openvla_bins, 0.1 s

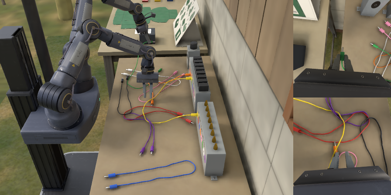R 7 -11 1550, 1 96 27, -100 -2 9, 19. L 17 -363 1892, 38 75 53, -3 59 -81, 12. Base. Camera 1741, -4 -81 -59

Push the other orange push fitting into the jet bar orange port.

130 130 127 128 128 127 45 128 128 128 128 128 128 0 128 128 128
